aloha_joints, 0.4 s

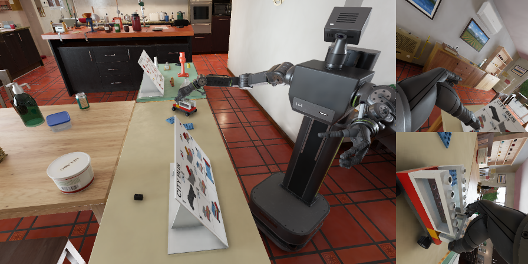R joints -26 61 42 75 65 -39 -64, 388 -757 846, 17 -70 -69, 97 24 0, 58, tips 12 5 104, 20 76 105, 5 76 105, -8 36 47, -18 35 43. L joints 35 58 -20 142 18 -79 136, 515 232 1096, 81 -55 -23, -56 -83 1, 81, tips 13 10 103, 18 -89 104, 3 -89 105, -11 -90 102, -24 -88 86. Torso joints 635. Base. Camera 1058 364 1425, -49 -67 -55, -80 60 -1
[0.613, 1.013, -0.344, 2.477, 0.317, -1.386, 2.381, 1.00, 0.013, 0.010, 0.103, 0.018, -0.089, 0.104, 0.003, -0.089, 0.105, -0.011, -0.090, 0.102, -0.024, -0.088, 0.086, -0.448, 1.063, 0.731, 1.317, 1.135, -0.677, -1.122, 0.72, 0.012, 0.005, 0.104, 0.020, 0.076, 0.105, 0.005, 0.076, 0.105, -0.008, 0.036, 0.047, -0.018, 0.035, 0.043, 0.635, 0.000, 0.000, 0.000]

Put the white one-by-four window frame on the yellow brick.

[0.618, 1.009, -0.348, 2.475, 0.316, -1.389, 2.379, 1.00, 0.013, 0.010, 0.103, 0.018, -0.089, 0.104, 0.003, -0.089, 0.105, -0.011, -0.090, 0.102, -0.024, -0.088, 0.086, -0.436, 1.060, 0.706, 1.299, 1.141, -0.660, -1.132, 0.54, 0.015, 0.034, 0.100, 0.019, 0.060, 0.105, 0.005, 0.062, 0.103, -0.008, 0.036, 0.047, -0.018, 0.034, 0.043, 0.635, 0.000, 0.000, 0.000]
